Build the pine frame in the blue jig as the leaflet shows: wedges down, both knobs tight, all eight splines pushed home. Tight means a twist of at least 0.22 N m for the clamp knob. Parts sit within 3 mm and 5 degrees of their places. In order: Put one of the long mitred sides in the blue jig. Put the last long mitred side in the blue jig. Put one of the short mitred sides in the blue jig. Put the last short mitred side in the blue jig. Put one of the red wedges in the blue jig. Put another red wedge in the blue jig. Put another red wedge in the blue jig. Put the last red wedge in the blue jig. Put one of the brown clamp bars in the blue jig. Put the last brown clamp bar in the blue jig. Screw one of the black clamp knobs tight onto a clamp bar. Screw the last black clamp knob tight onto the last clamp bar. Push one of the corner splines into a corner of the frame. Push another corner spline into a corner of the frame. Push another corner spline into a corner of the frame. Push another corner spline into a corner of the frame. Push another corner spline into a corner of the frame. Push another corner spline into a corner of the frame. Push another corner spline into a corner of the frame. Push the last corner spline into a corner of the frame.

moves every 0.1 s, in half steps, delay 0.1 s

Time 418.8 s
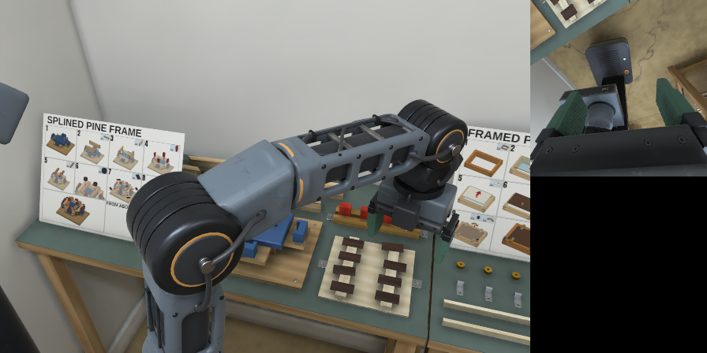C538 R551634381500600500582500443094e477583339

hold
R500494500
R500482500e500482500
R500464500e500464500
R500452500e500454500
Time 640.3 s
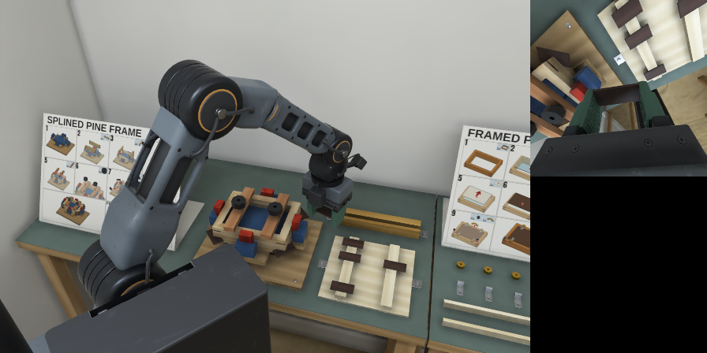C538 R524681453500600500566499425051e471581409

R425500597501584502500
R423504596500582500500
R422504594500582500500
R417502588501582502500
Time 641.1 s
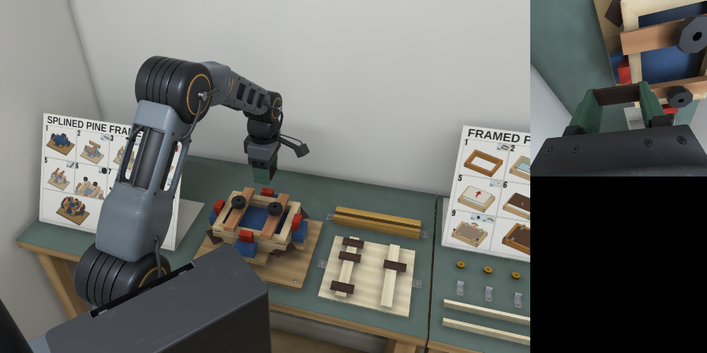C538 R490681491500600499454499411051e458587426

R406526532500570500500
R429544517501558502500
R453560505501544502500
R476570497500532500500
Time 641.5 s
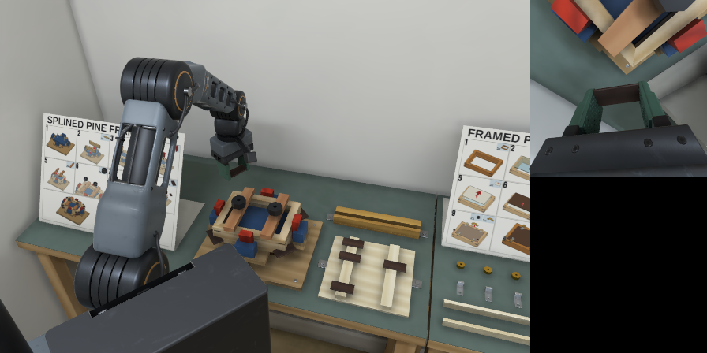C538 R472688497500600499418499442051e453589432

R490570492500522500500
R499556491500514500500
R503538493
R502518496500502500500
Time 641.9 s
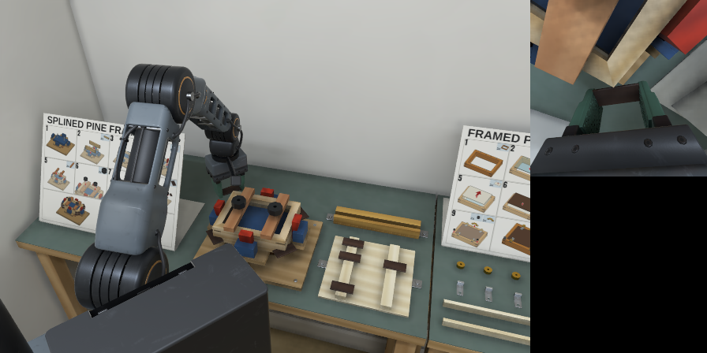C538 R470701496499600499411499455051e453594436

R499506498
R500500500
hold
R502500499
R501500494
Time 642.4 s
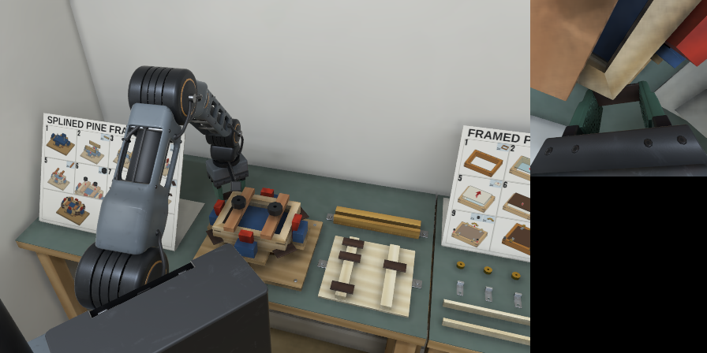C538 R470703496499600499410499455051e454594436

R502502492501500497500
R503504493
R504504495
hold
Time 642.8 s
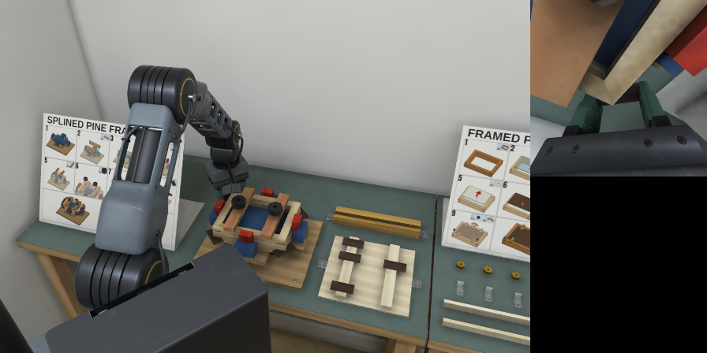C538 R470703494501600499410500455051e454594436

R502502496
R501500494
R503498493
hold
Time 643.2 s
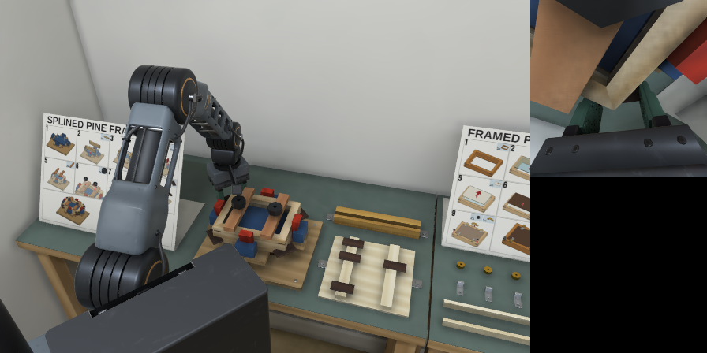C538 R471703493501600500411500455051e454594435

hold
hold
R502498496
R503498491
R507498488
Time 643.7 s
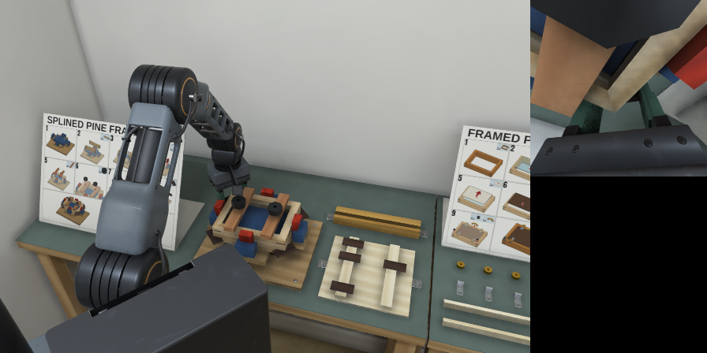C538 R471703492500600500411500455051e454593435

R507498488
R504498492
R502498496
R501498497
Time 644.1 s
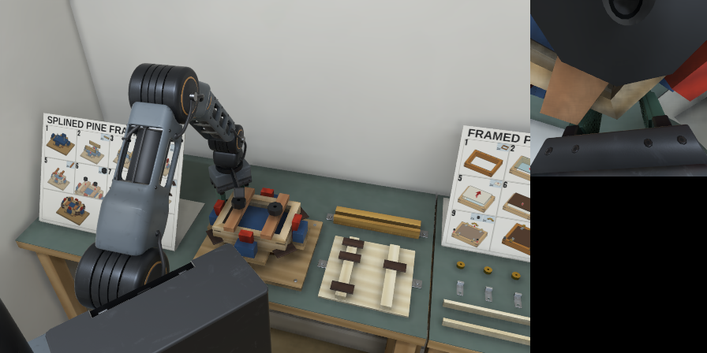C538 R472703491500600499411500455051e455593434

R501498497500500500510
R502498499500500500508
hold
hold
hold
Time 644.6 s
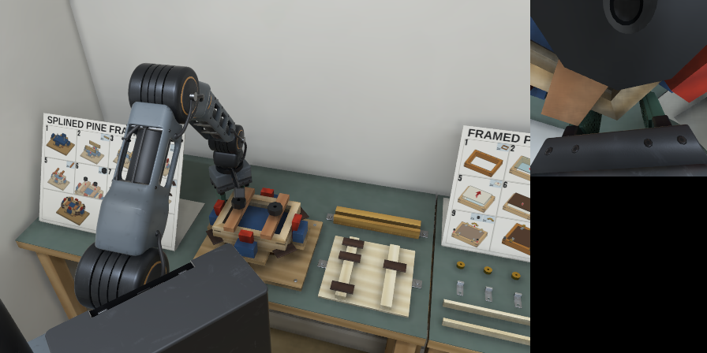C538 R472703490500600500411500455052e455592434

hold
hold
hold
R495492506
R493480512500500500511
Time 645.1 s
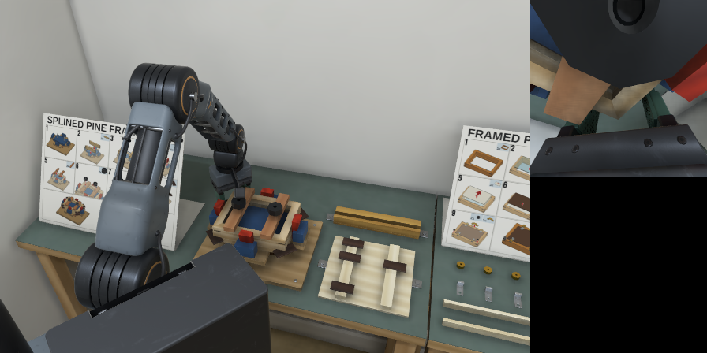C538 R472703490500600499411500455059e454592434

R495470511
R499460506
R508438497500504500500
R520418491500510500500
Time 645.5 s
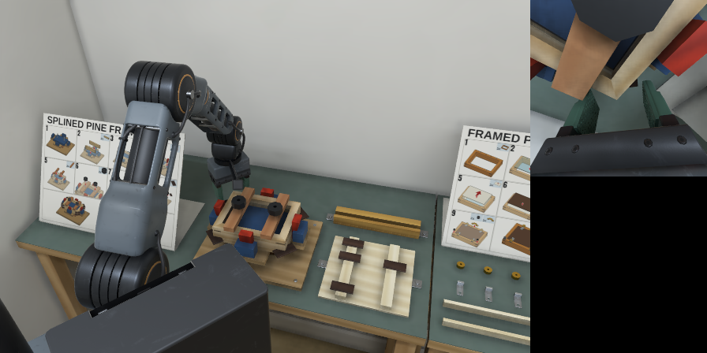C538 R472696492500600500410500456070e453588430

R545416481500516500500
R569426473500520500500
R590450465500526500500
R603472459500530500500
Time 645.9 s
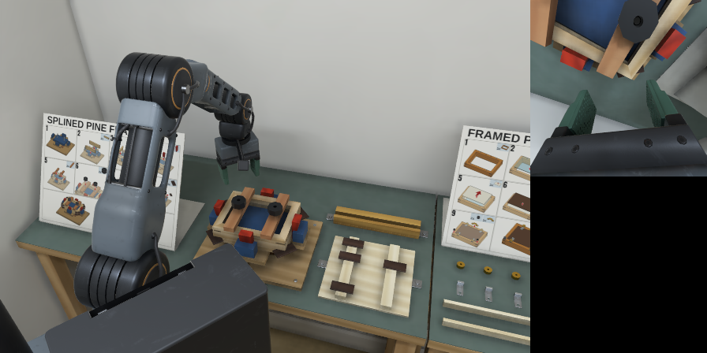C538 R483679488500600500406500467070e457582421

R612494458500530500500
R613508457500530500500
R612516455499530498500
R611518456499530498500
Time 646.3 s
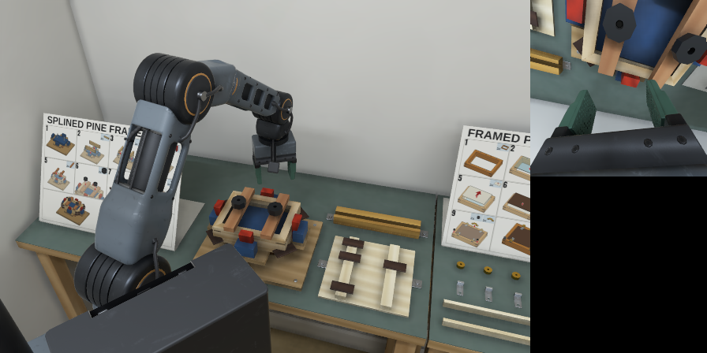C538 R506678478500600500401500489070e467584418

R611522456500530500500
R609528457500530500500
R603540459500528500500
R592550464499526498500
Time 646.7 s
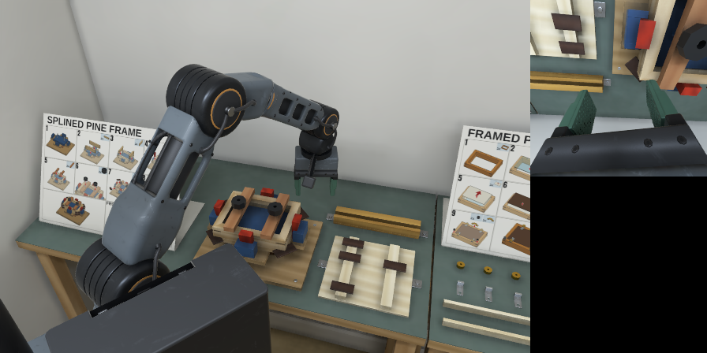C538 R530683469500600500401500512070e479591418

R573556472499522498500
R553556478502516499500
R539560486502512499500
R529564490499510498500
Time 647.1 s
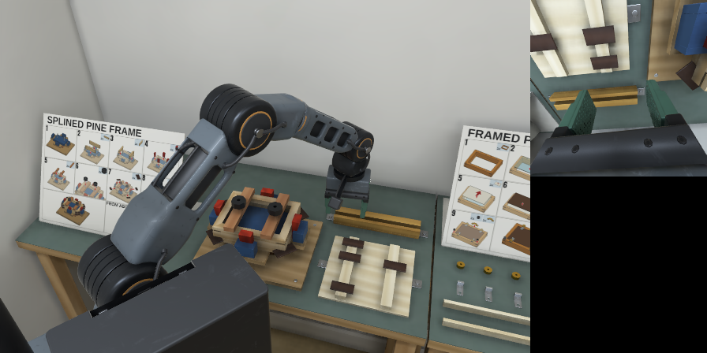C538 R544695463500600500403499526070e489601418

R520568494499506498500
R512566497500504500500
R505552497500504500500
R503536498
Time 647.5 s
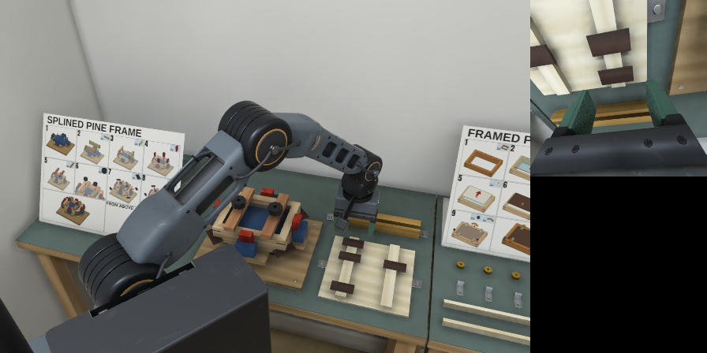C538 R548709461499600500405500531070e494609421

R502518499
R500506500
hold
hold
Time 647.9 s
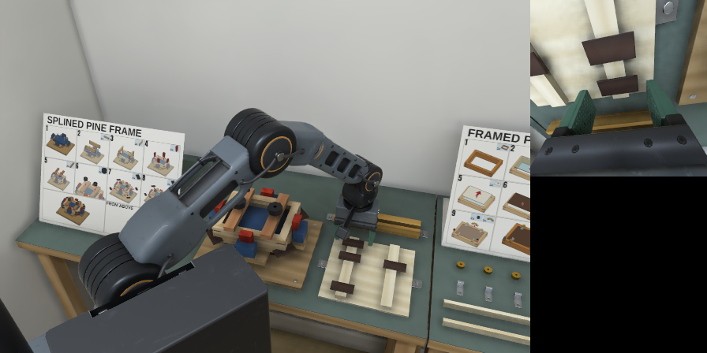C538 R548712461500600500405500531070e494611421

hold
R500508500500500500494
R498518501
R498524501502502499500
R498522501
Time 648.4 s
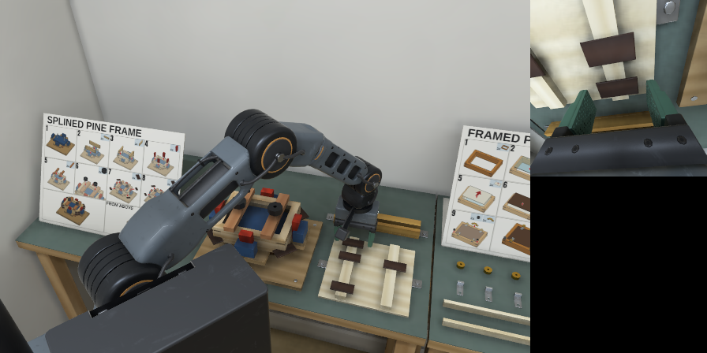C538 R548715461500600500405500531070e495612422

R500514500
hold
hold
R500500500500500500460
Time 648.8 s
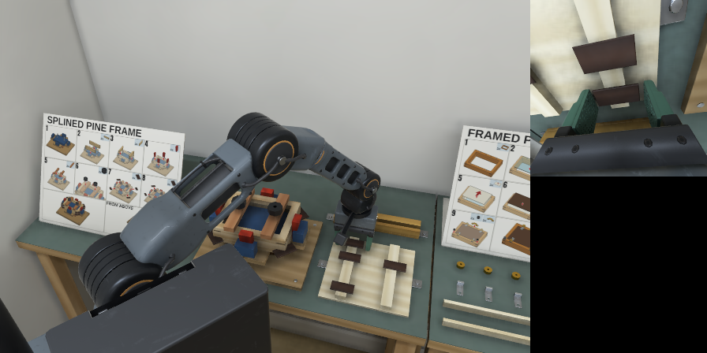C538 R548717461500600500405500532064e495613422

R500500500500500500460
R500500500500500500460
R500500500500500500490
R500500500500500500490
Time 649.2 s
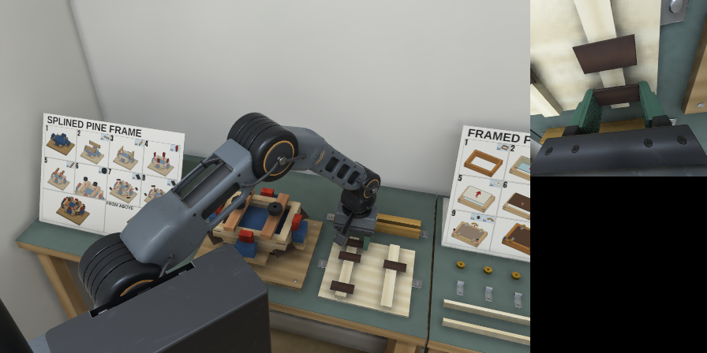C538 R548717461500600500405500532051e495614422

R500500500500500500490
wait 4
R500486500
R498470501
R492442503500496500500
R485420506498492501500
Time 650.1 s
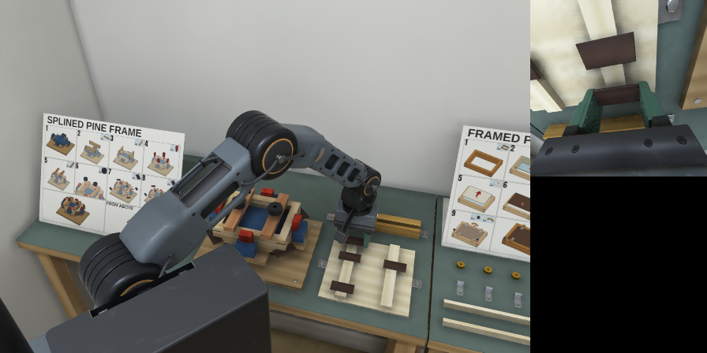C538 R548713461500600500405500532051e493609421

R467404515500488500500
R445404525500484500500
R423418536498478501500
R406440542498474501500
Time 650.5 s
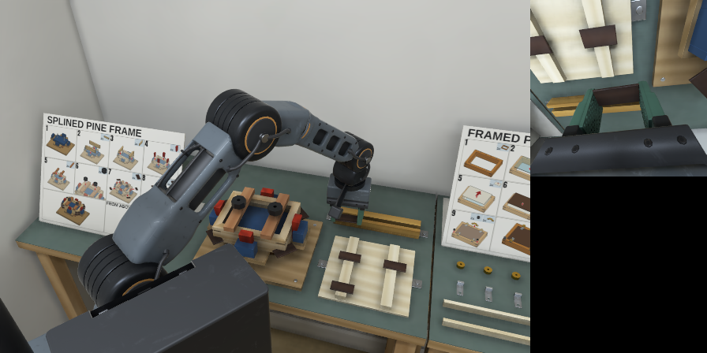C538 R539693466501600501402501522051e483596419

R396462549498472501500
R391476550500472500500
R390488551501472502500
R388492552499472503500
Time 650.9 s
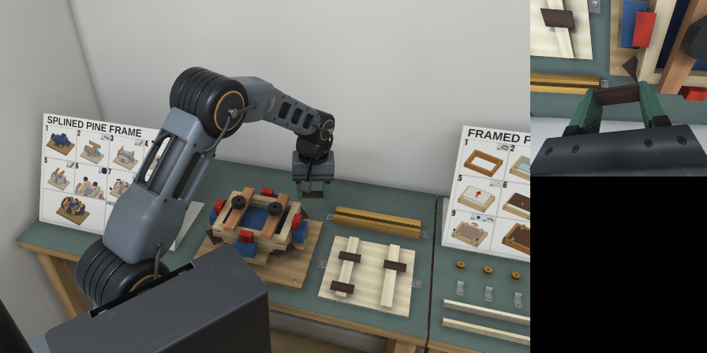C538 R517686476501600500400501502051e471588421

R388494552498470501500
R388494552500470500500
R388498549500470500500
R390504548500472500500
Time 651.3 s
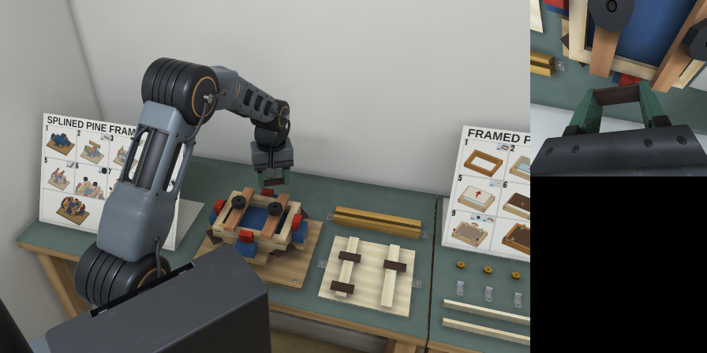C538 R493684487501600500402501480051e460586425

R402516540499474503500
R419526531499476503500
R442542518501480502500
R460550508500484500500
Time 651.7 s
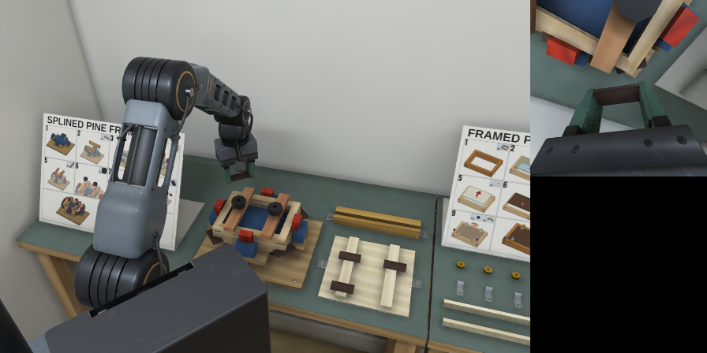C538 R474688495500600499408500462051e453589431

R478548500500490500500
R493534497
R502518496500498500500
hold
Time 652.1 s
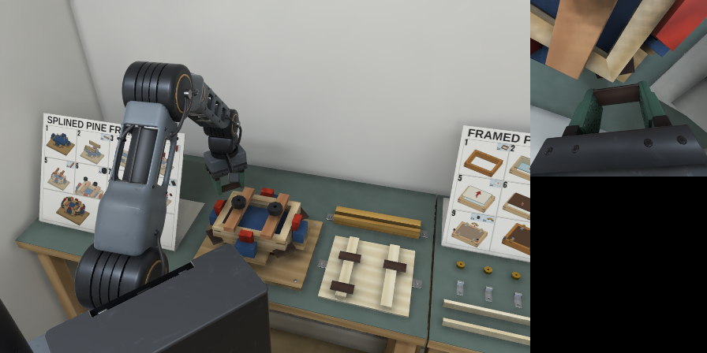C538 R470697495500600499410500456051e453592434

R500500500
hold
hold
R502502496503500501500
R504502495
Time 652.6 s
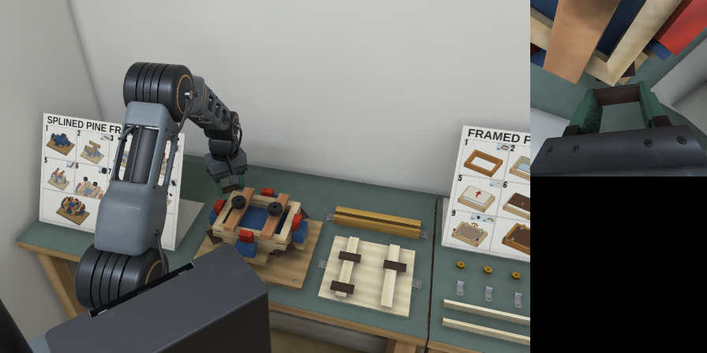C538 R470697495500600500410500455051e453591434

R504502495503500501500
R502502496
R501502494
R502502496
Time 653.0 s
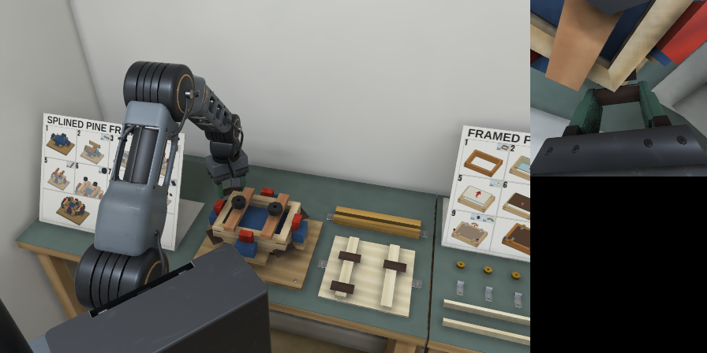C538 R471698494500600501410501455051e453591433

R502500496
R503498493
hold
hold
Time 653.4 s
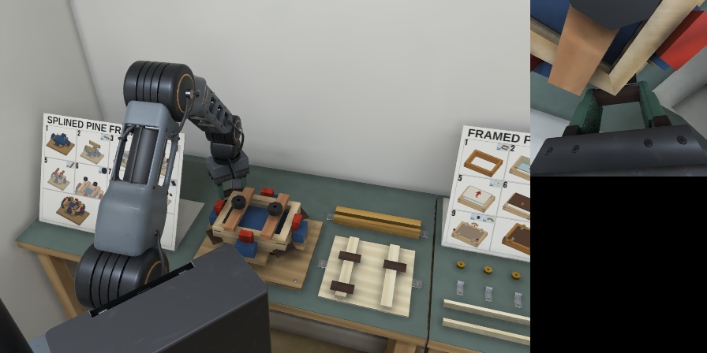C538 R471698493500600501410500456051e453590432

hold
R502498496
R504498492
R505498489
R505498489
R504498492
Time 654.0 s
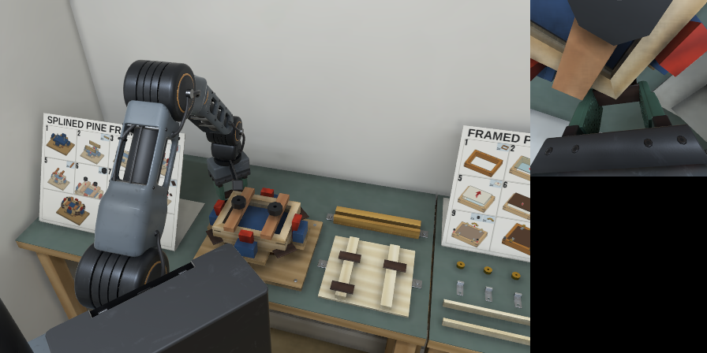C538 R472698491500600501410500455051e454590432

R504498495
R502498496
R501498497500500500510
R499498498500500500508
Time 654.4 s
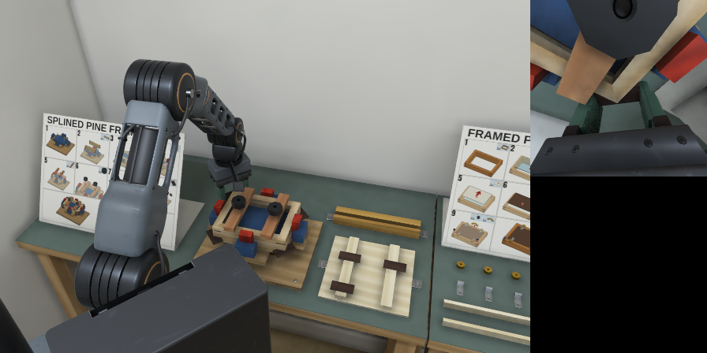C538 R472698490500600501411500455051e454589431

R500498500
hold
hold
hold
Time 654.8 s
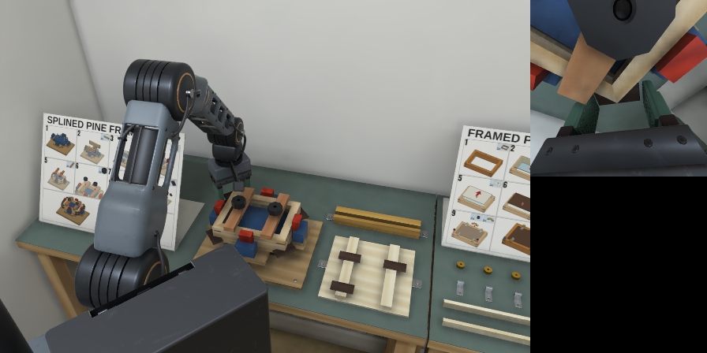C538 R472698490500600501410500455059e454589431

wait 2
R496492505
R495482511500500500511
R498470511500502500500
R508464504500504500500
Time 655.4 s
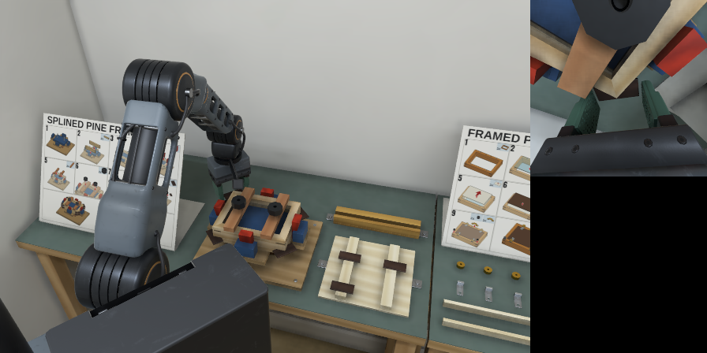C538 R472695492500600501410500456059e453588430

R534456494500512500500
R566456484500520500500
R595466476500526500500
R612482472498530501500
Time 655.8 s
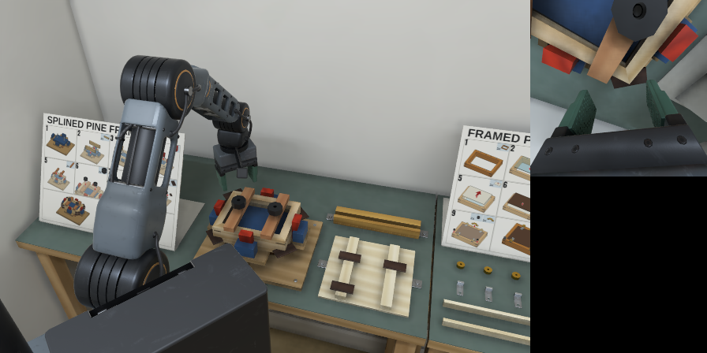C538 R481686490500600501406501465070e458586426

R620492467498530501500
R621498461500530500500
R614500451499530498500
R610500442499530498500
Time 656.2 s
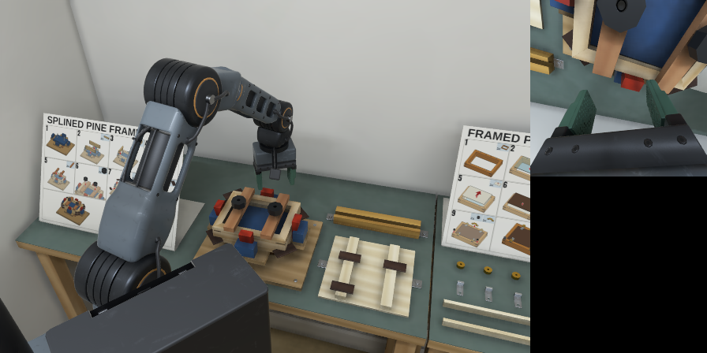C538 R507685482499600501401500487070e469588422

R604500432499530498500
R598502424500530500500
R591508417500530500500
R584520417499528498500
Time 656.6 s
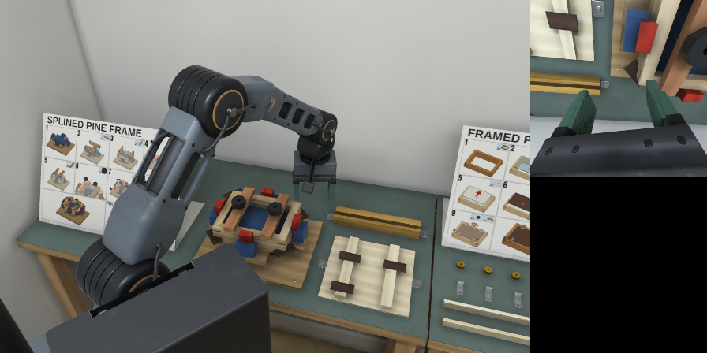C538 R528685467499600501400499510070e478589416

R568538429499524498500
R552554448499520498500
R534564465500514500500
R522568475500510500500
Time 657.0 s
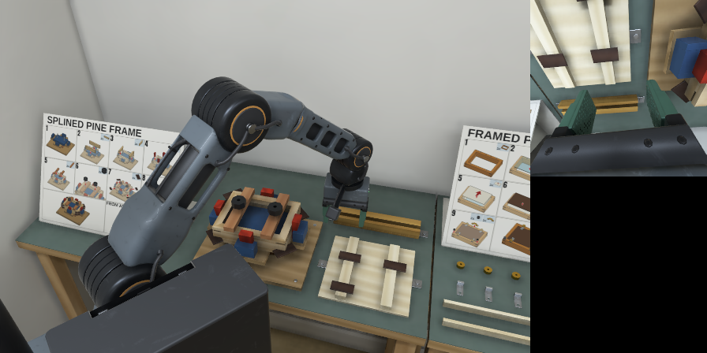C538 R542694453500600500404500527070e487595413

R513570487499506498500
R509568492499504498500
R503554498
R502538499502502499500
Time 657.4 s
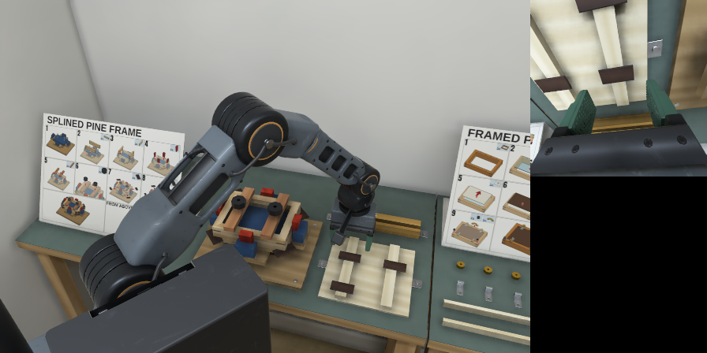C538 R544709450500600500405500531070e492602415

R500518500
R499506498
hold
hold
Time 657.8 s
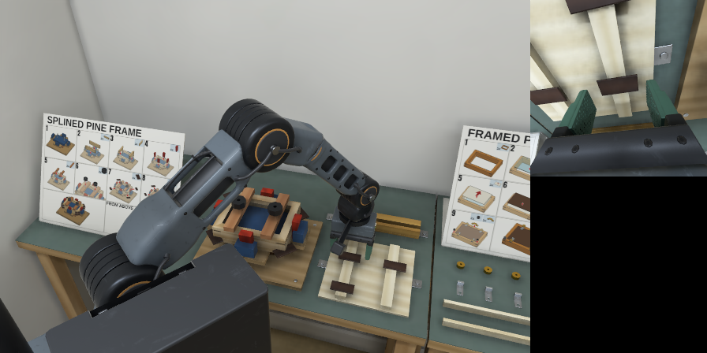C538 R544712450500600500405500531070e493603416

R498510501498500501494
R498518501
R499524503500502500500
R499520503
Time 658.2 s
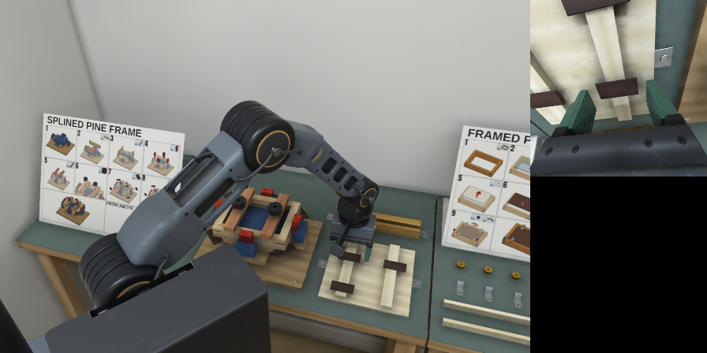C538 R544715450500600500405500532070e494606416

R498514501
hold
hold
R500498500500500500460
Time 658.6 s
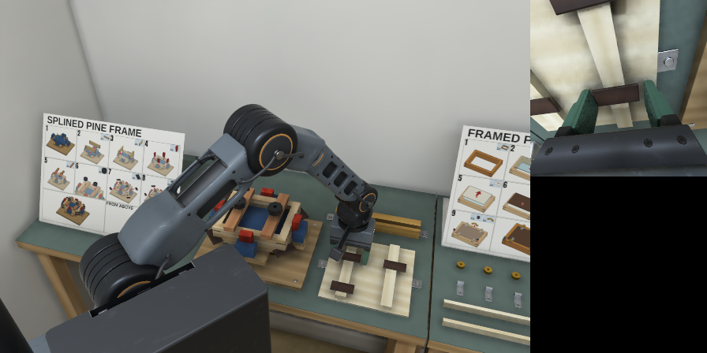C538 R544717450500600500405500532064e494607417

R500500500500500500460
R500500500500500500460
R500500500500500500490
R500500500500500500490
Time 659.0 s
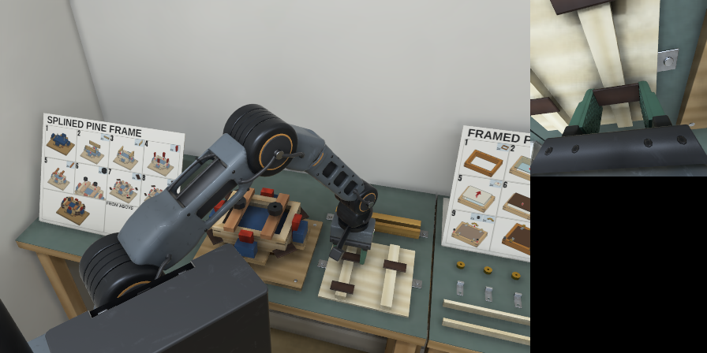C538 R544717450500600500405500532051e494607417

R500500500500500500490
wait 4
R500488500
R500470500500498500500
R497444499500494500500
R494422499500490500500
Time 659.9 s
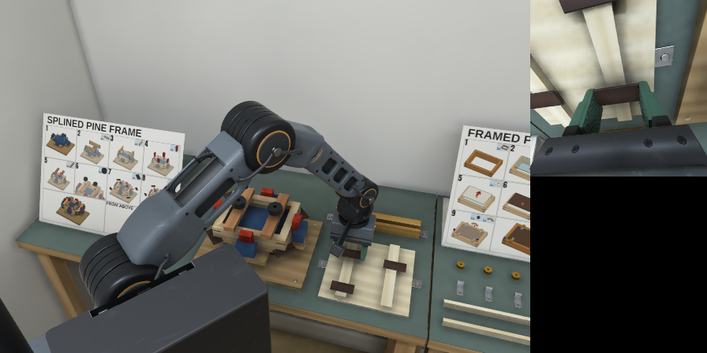C538 R544711450500600500405500530051e492603416

R483400500500482500500
R468392500498472501500
R445396501498456501500
R425410500500444500500
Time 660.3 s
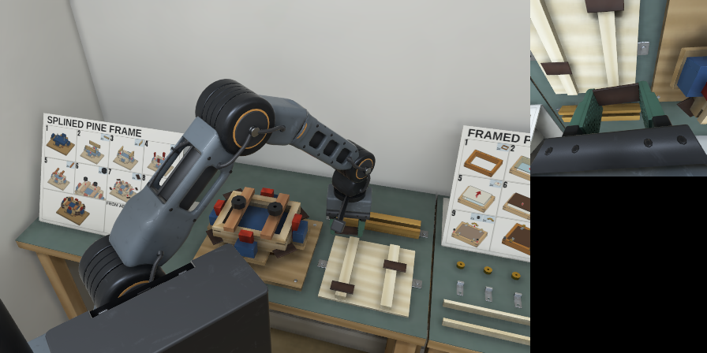C538 R537689450500600500400500510051e482589410

R405434499500432500500
R392458498498426501500
R386478500498422501500
R385490498498422501500
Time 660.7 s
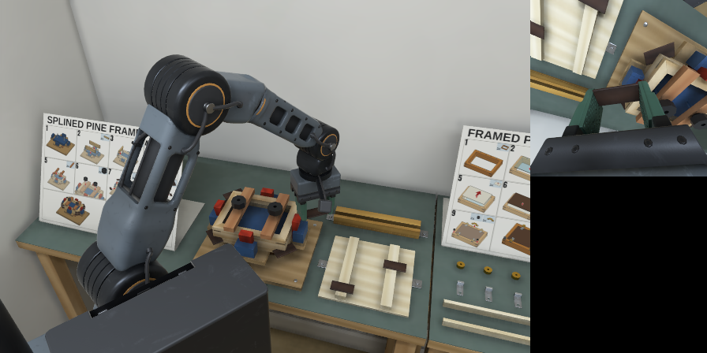C538 R516679450501600500409501459051e466577405

R384496499499422503500
R384496499499422503500
R384496499498422501500
R384496499498422501500
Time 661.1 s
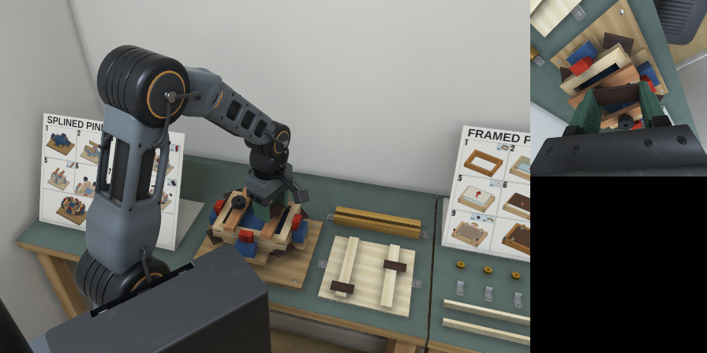C538 R491677450501600500446500416051e453571399

R384500499499422503500
R386504500499422503500
R395514502501424502500
R405526502500428500500
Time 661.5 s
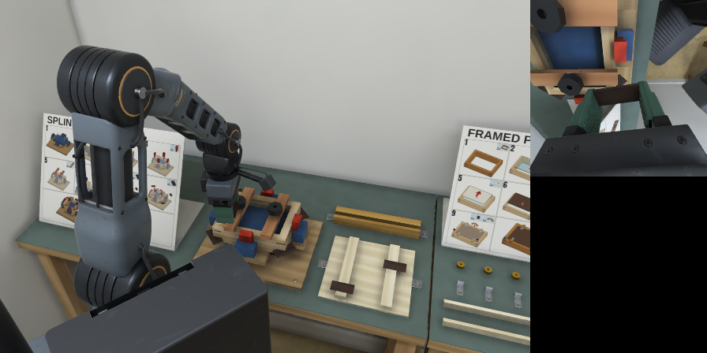C538 R468678451501600500500500400051e445569395

R426542505498438501500
R447554507499450503500
R470564509501462502500
R486564507500474500500
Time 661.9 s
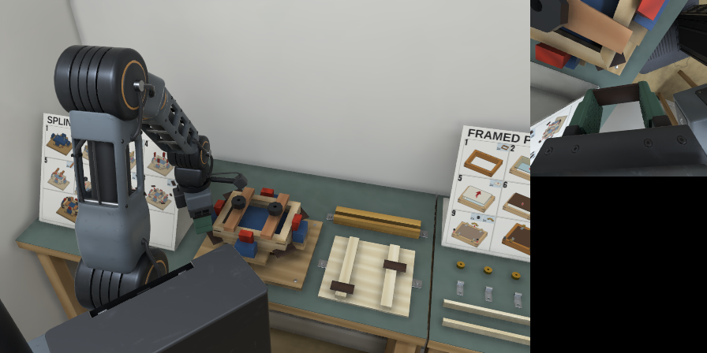C538 R456689452500600499537499407051e444571403

R496552505500484500500
R502536503500492500500
R503518501
hold
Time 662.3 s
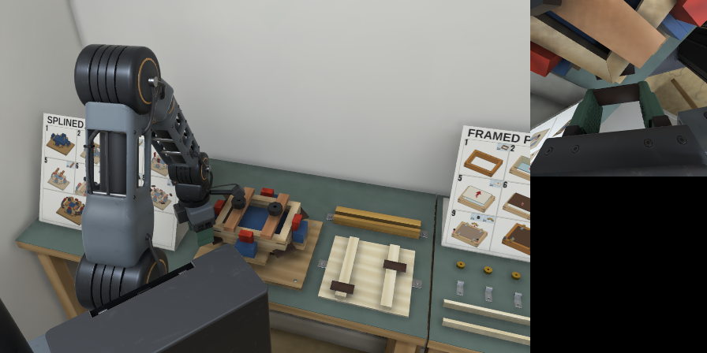C538 R456697452500600499544499410051e445574411

hold
R503500501500498500500
R507502503
R508502504
R505502504
